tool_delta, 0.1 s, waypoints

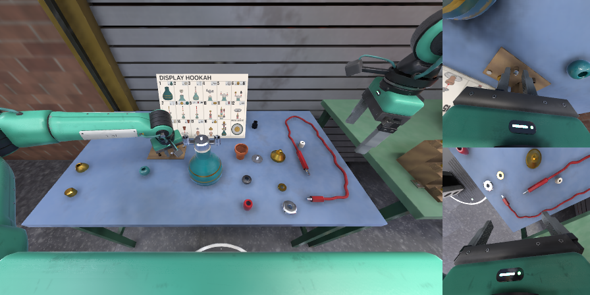R 355 262 287, -1 100 0, 34 0 94, 110. L -226 512 430, -13 97 23, -87 0 -50, 26. Base. Head 0 48. Camera 543, 0 75 67, 100 0 0

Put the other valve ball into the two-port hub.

R500500500500501500500 L500500500500501501500 B500500500
